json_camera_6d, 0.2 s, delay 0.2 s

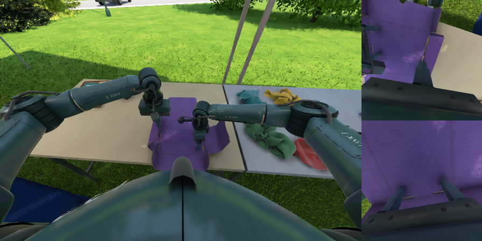R 84 100 628, 1 66 75, 1 -75 66, 88. L -96 14 528, 0 66 75, -100 -2 2, 0. Base. Head 1 49. Camera 551, 0 -66 -75
{"right": {"position": [0.084, 0.100, 0.628], "rotation": [-1.000, -0.004, 0.011, 0.010, -0.750, 0.661], "gripper": 0.088}, "left": {"position": [-0.096, 0.014, 0.528], "rotation": [-0.030, 0.752, -0.658, -1.000, -0.021, 0.021], "gripper": 0.000}, "base": [0.000, 0.000, 0.000], "head": [0.011, 0.850]}

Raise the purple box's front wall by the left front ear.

{"right": {"position": [0.084, 0.107, 0.636], "rotation": [-1.000, -0.002, 0.010, 0.008, -0.750, 0.661], "gripper": 0.088}, "left": {"position": [-0.121, 0.000, 0.517], "rotation": [-0.030, 0.750, -0.661, -1.000, -0.021, 0.022], "gripper": 0.000}, "base": [0.000, 0.000, 0.000], "head": [0.012, 0.850]}
